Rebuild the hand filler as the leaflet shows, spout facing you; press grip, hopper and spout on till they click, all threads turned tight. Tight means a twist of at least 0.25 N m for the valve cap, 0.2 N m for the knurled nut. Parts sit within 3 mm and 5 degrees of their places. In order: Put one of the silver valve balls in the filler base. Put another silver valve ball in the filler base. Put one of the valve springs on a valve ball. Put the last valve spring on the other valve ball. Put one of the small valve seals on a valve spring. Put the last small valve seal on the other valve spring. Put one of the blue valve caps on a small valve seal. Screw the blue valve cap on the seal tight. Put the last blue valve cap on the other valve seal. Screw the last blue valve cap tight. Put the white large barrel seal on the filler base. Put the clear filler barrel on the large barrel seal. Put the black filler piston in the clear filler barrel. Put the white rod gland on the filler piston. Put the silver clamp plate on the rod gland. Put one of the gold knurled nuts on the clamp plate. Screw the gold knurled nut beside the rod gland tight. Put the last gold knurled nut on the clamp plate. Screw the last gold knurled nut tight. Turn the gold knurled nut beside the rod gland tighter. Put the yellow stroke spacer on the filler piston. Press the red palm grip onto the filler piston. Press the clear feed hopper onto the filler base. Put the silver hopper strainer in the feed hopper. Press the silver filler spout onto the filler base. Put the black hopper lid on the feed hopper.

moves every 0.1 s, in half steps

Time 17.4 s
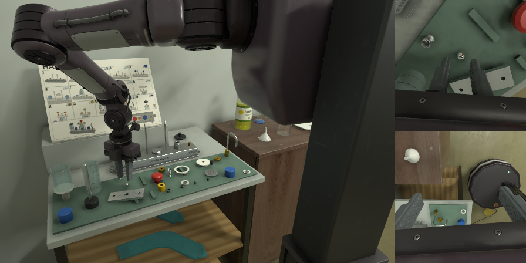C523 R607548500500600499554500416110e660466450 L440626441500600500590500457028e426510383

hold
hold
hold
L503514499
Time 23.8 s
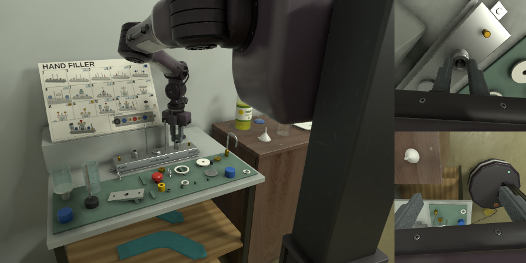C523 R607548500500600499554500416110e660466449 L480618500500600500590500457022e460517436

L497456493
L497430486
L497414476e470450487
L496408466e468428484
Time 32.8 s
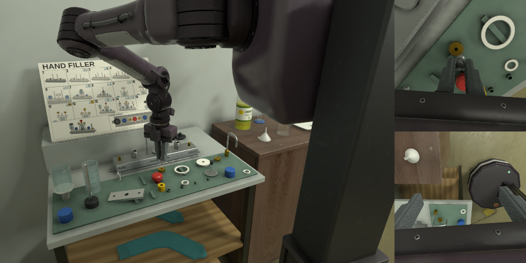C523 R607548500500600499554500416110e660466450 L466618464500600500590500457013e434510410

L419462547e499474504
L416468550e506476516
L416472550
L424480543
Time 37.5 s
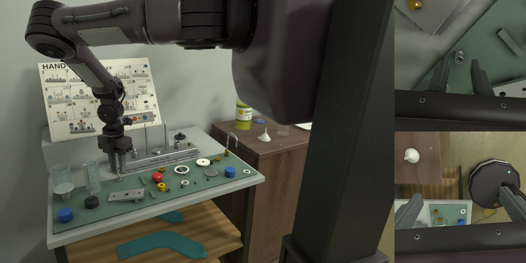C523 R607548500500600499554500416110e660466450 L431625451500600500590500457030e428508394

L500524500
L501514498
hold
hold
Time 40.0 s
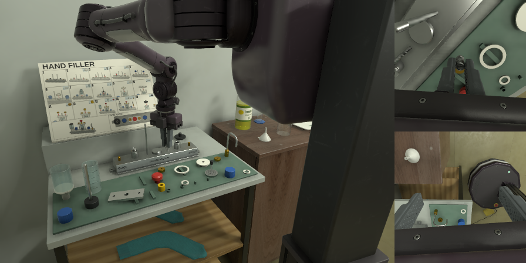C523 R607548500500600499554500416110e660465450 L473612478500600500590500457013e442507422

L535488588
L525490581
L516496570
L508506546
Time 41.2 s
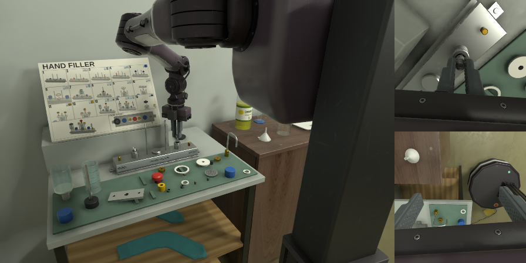C523 R607548500500600499554500416110e660466449 L480614500500600500590500457013e459511437

L501516496
L499518497
L497518498
L498512496
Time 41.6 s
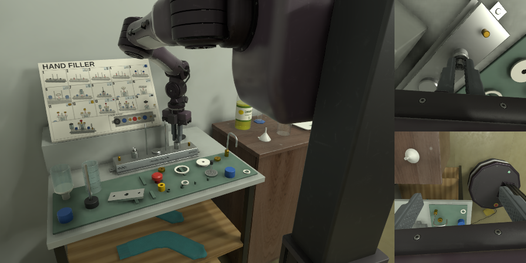C523 R607548500500600499554500416110e660466449 L480618500500600500590500457013e460514437

hold
hold
L499500497500500500510
L499500497500500500509
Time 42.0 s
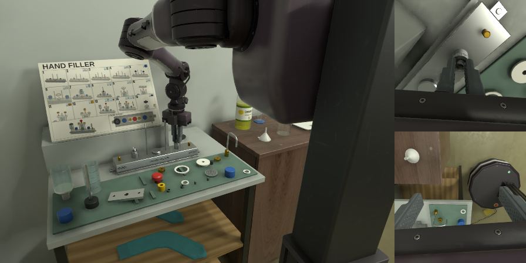C523 R607548500500600499554500416110e660466449 L480619500500600500590500457013e461514437

hold
hold
hold
hold
hold
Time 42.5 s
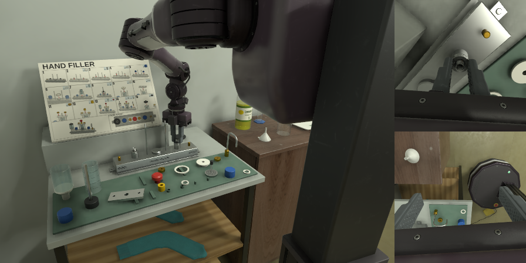C523 R607548500500600499554500416110e660466449 L480619500500600500590500457022e461514437

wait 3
L498498496
hold
L498498496
hold
hold
L501480496500500500520
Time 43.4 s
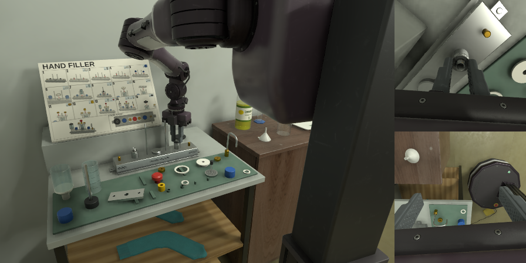C523 R607548500500600499554500416110e660466449 L480619500500600500590500457022e460514437

L510462492e494476498
L539468478e494480498
L568488459e498496499
L584502450e508508506
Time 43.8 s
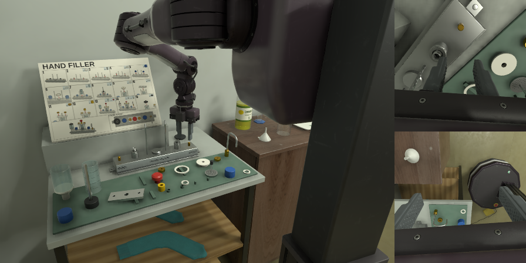C523 R607548500500600499554500416110e660466449 L491614494500600500590500457042e458511436

L588510450e516514508
L590516451e522520510
L588518450e527522513
L588516450e532522514
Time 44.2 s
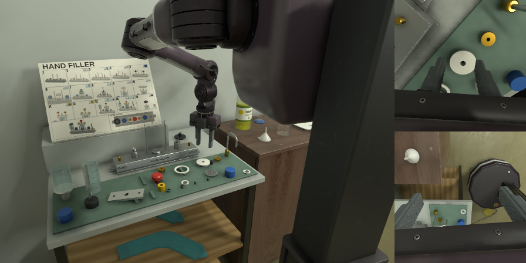C523 R607548500500600499554500416110e660466449 L510617484500600500590500457042e462514438

L588516450e536522514
L588514450
L588516450
L587516452
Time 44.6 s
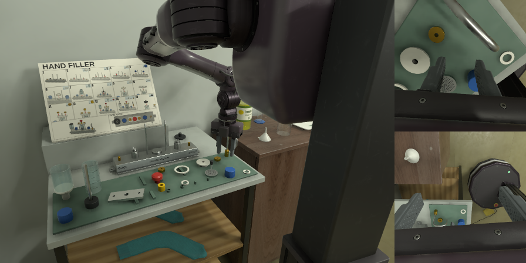C523 R607548500500600499554500416110e660466450 L530621474500600500590500457042e471519442

L585516451
L577520455
L563522463
L540522476
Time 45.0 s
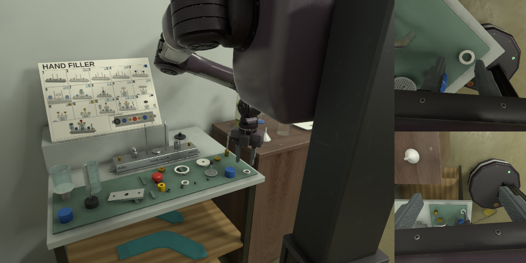C523 R607548500500600499554500416110e660465450 L546626465499600499590500457042e482526443

L518520488e521508502
L504512493501500498500
L499504497
hold
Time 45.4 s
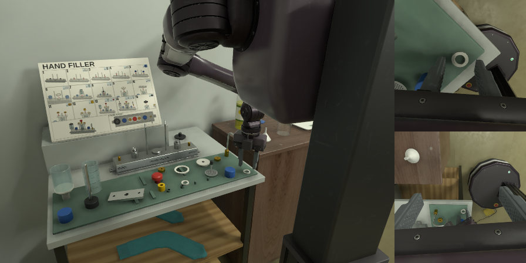C523 R607548500500600499554500416110e660465450 L548628465500600500590500457042e484527444

hold
L498510496
L497520493
L497522493
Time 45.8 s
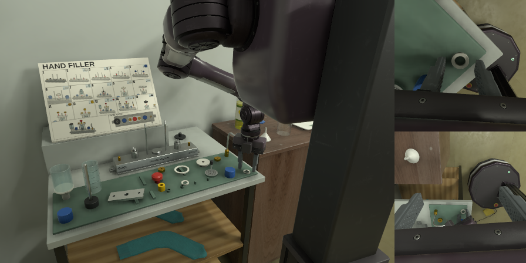C523 R607548500500600499554500416110e660465450 L547631464500600500590500457042e485528443

L498518499
L498512499
hold
hold
L499498497500500500480
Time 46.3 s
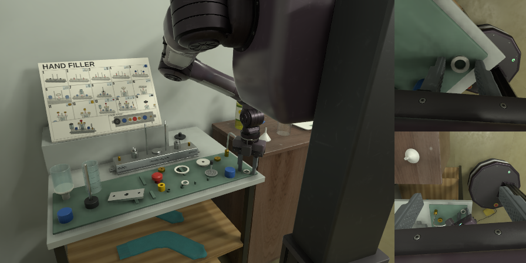C523 R607548500500600499554500416110e660465450 L547633464500600500590500457042e485530443

hold
hold
hold
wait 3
L497498498500500500494
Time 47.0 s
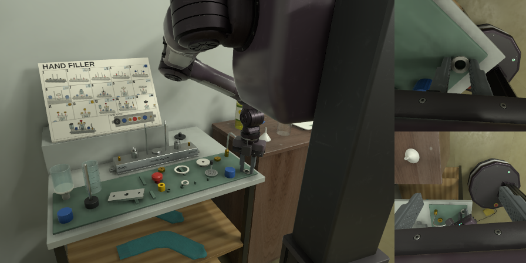C523 R607548500500600499554500416110e660465450 L547633464500600500590500457026e485530443

hold
hold
hold
L498480499
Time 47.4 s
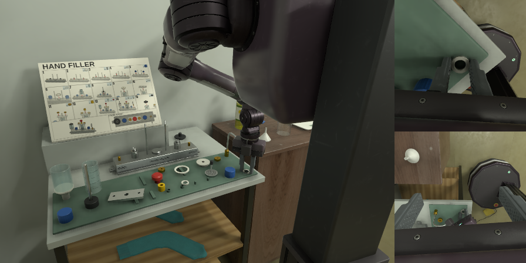C523 R607548500500600499554500416110e660465450 L547633464500600499590500457026e485530443

L492458502
L464450515
L437452530
L420462541e447462496
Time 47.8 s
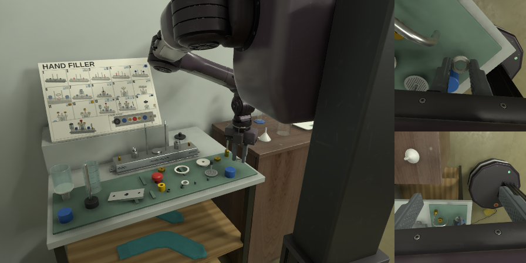C523 R607548500500600499554500416110e660465450 L538623469500600500590500457026e477524443

L413474545e449464493
L410480546
L410482546
L411482544
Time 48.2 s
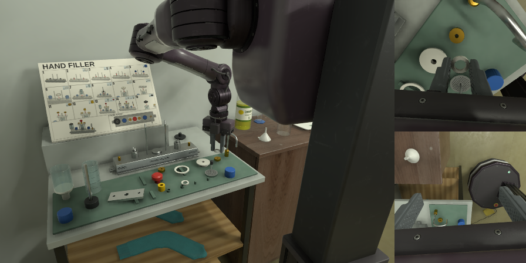C523 R607548500500600499554500416110e660466450 L518618480500600499590500457026e466517440

L411482544
L410480546
L410482546
L410482546e489478498
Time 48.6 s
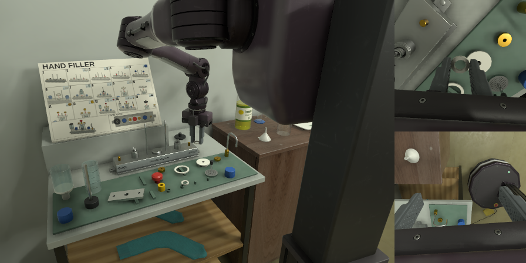C523 R607548500500600499554500416110e660466449 L498615490500600499590499457026e459513437

L411482544
L420484541
L430492533
L452502521
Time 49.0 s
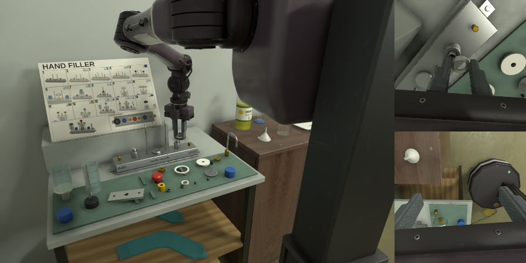C523 R607548500500600499554500416110e660466449 L481612499500600499590500457026e458510437

L476510511
L492510502501500503500
hold
hold
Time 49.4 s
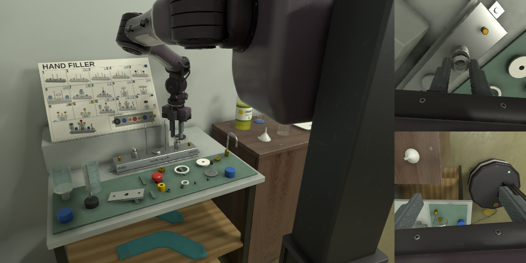C523 R607548500500600499554500416110e660466449 L480614500499600500590501457026e459511437

hold
L498504496
L499512497
L499514497
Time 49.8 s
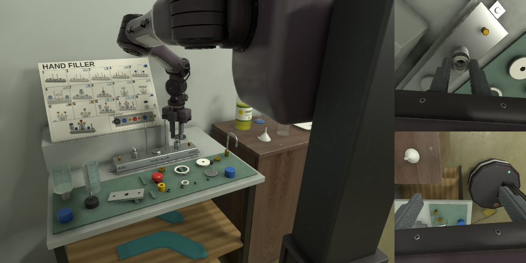C523 R607548500500600499554500416110e660466449 L480616500499600499590500457026e460512437

L499514497
L499512497
L501512496501500498500
hold
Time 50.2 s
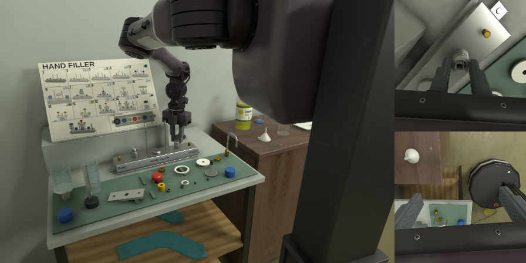C523 R607548500500600499554500416110e660466449 L480619500500600500590500457026e460514437

hold
hold
L499498497500500500510
L499498497500500500509
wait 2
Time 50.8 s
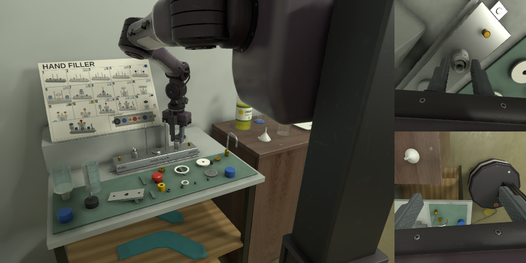C523 R607548500500600499554500416110e660466449 L480619500500600500590500457035e460514437

hold
hold
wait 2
L498480496500500500507
L499460490
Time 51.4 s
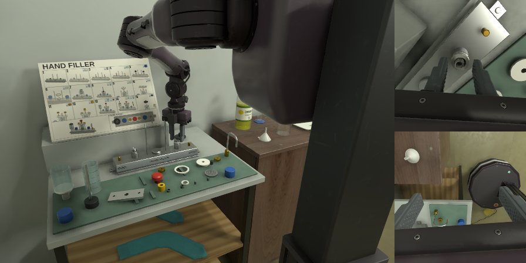C523 R607548500500600499554500416110e660466449 L480616500500600500590500457035e460513437

L503446471500504500500
L506444447500510500500e457462474
L511472426500514500500e454474465
L513506411500516500500e458494462
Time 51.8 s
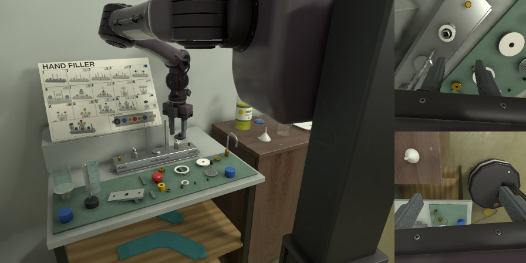C523 R607548500500600499554500416110e660466449 L482608487499600500586501450042e450506431

L517528406498516499500
L515536409498516499500
L515538409500516500500
L516536410501516498500
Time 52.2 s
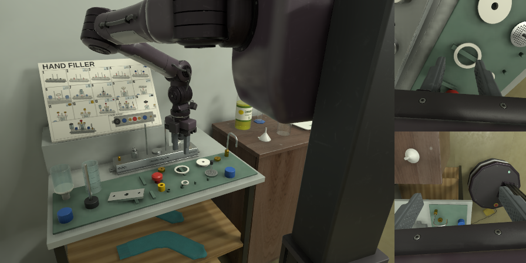C523 R607548500500600499554500416110e660465450 L486616468499600500580500439042e442509422

L515534409501516498500
L516534410500516500500e483514475
L514534421500514500500e491510485
L511532436498512499500e493514486
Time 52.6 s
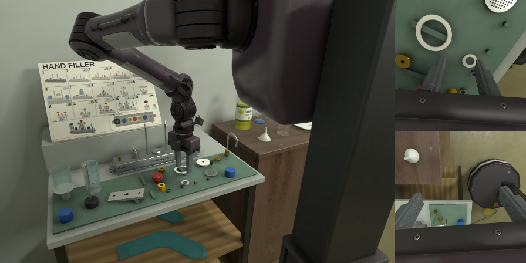C523 R607548500500600499554500416110e660466450 L489624450500600500572500431042e438512416

L506528458498508499500
L502524479500504500500
L500514493
hold
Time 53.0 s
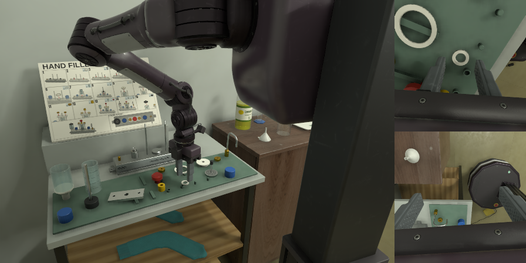C523 R607548500500600499554500416110e660466450 L490628446500600500570500429042e438515414

L499498497
hold
L499500497
L501510498
L501522498
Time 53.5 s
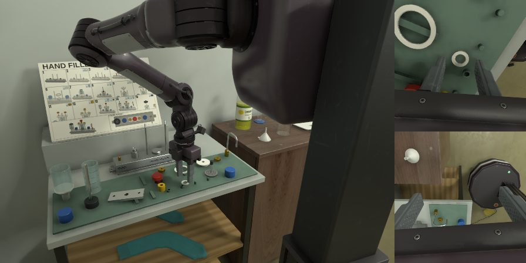C523 R607548500500600499554500416110e660466450 L490630446500600500570500429042e438516415

L499524497
L498520499
L499510497
hold
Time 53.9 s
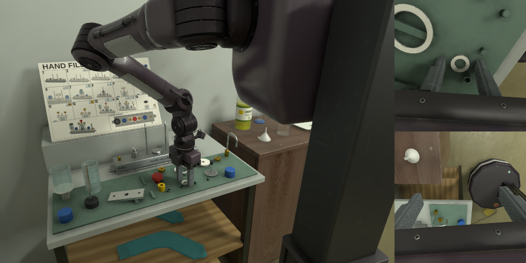C523 R607548500500600499554500416110e660466450 L490633445500600500570500429042e439518415

hold
L500500500500500500480
hold
hold
L499498497
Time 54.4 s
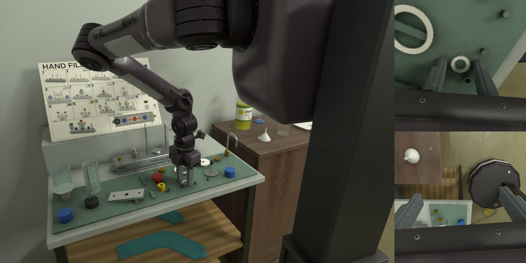C523 R607548500500600499554500416110e660466450 L490634446500600500570500429031e439518415

hold
hold
hold
L501500498500500500494
hold
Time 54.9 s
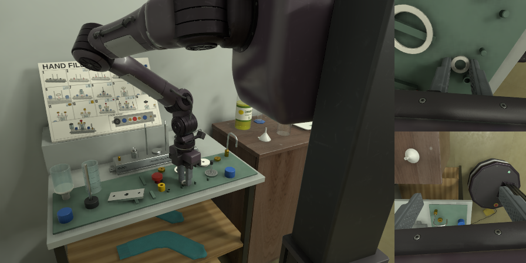C523 R607548500500600499554500416110e660466450 L490633446500600500570500429026e439518415

L499498497
hold
L498496499
L498480499
L493462503500498500500
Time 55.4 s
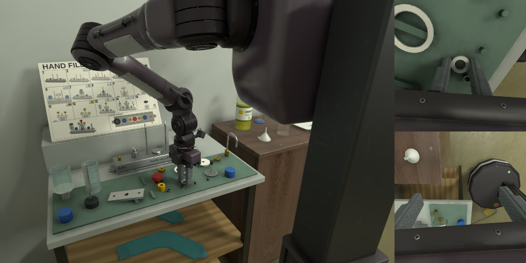C523 R607548500500600499554500416110e660466450 L490632446500600500570500429026e439517415

L469454518500494500500
L444452535500490500500e482462483
L431456546500486500500e484462485
L424464550500484500500
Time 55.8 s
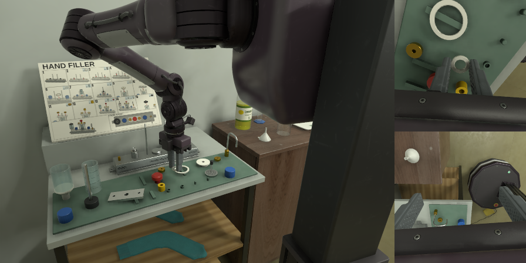C523 R607548500500600499554500416110e660466450 L479622453500600500575500434026e435510411

L423468552500484500500
L421468551500484500500
L423466552502484501500
L421468551501484503500
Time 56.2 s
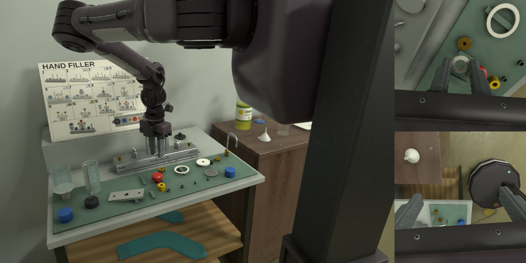C523 R607548500500600499554500416110e660466450 L462614465500600500583500444026e433506408

L421474551499484502500
L423480552500486500500e513492528
L430492547500486500500e518496531
L440504540502488501500e518508531
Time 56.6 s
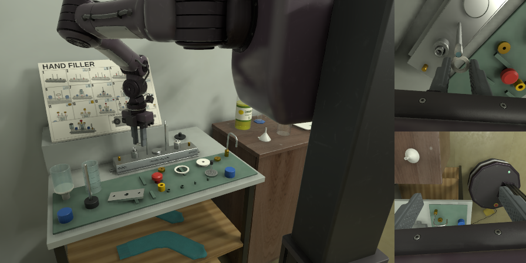C523 R607548500500600499554500416110e660466450 L445610476500600499589499454026e435504412

L463516523502492501500e516514527
L483520508
L494512501
hold
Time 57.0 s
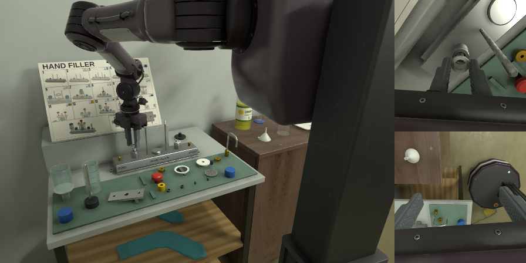C523 R607548500500600499554500416110e660466449 L439614480500600500590500457026e437506415

hold
hold
hold
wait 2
L502500497
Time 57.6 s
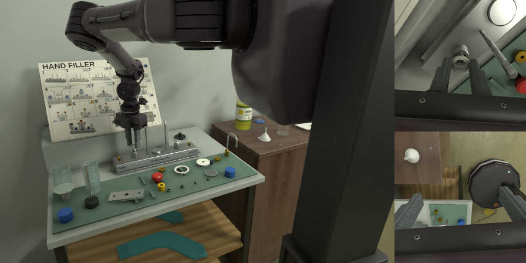C523 R607548500500600499554500416110e660466449 L440614480500600500590500457026e437506415

hold
L501498498
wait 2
L501504498
L501512498
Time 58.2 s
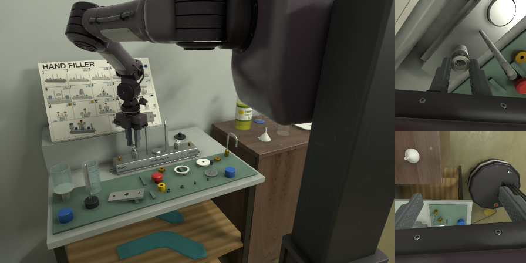C523 R607548500500600499554500416110e660466449 L440615480500600500590500457026e437507416

L501514498
L499514497
L499512497
L499512497
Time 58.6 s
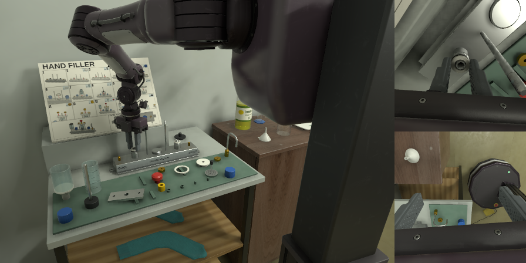C523 R607548500500600499554500416110e660466449 L440618480500600500590500457026e438509417

hold
hold
hold
L501498498500500500510
L501498498500500500509
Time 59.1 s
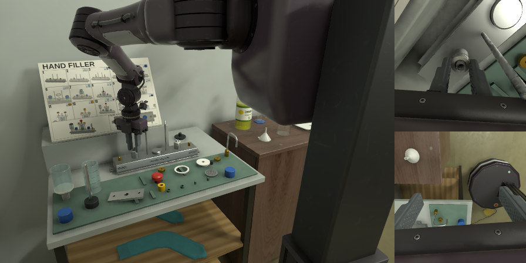C523 R607548500500600499554500416110e660466449 L440619480500600500590500457026e438509417

hold
hold
hold
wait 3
L499476494500500500519
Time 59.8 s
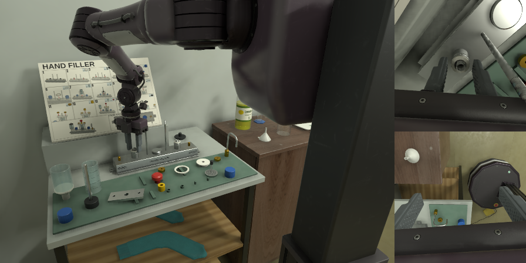C523 R607548500500600499554500416110e660466449 L440619480500600500590500457035e438509417

L497454486500498500500
L483446457500496500500
L470448425500494500500
L462454408500492500500
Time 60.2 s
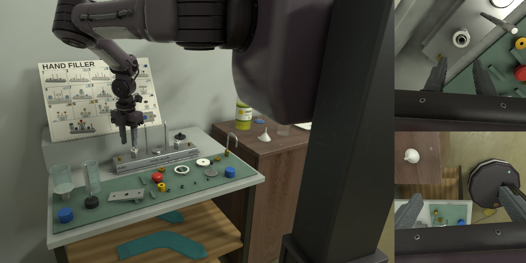C523 R607548500500600499554500416110e660466449 L436608471499600500591500460044e432503406

L461462403500490500500e467476409
L461466403498490499500
L463466404498490499500
L463466404500490500500
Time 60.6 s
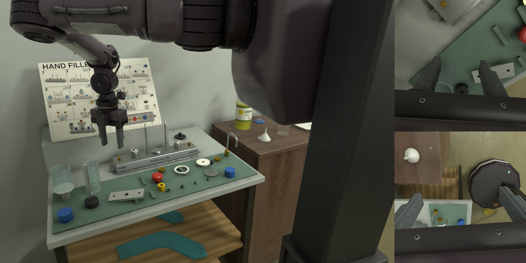C523 R607548500500600499554500416110e660466450 L428600450500600500594500467054e426500383

L462466401500490500500
L462466401498490499500
L462466401498490499500
L461472403500490500500
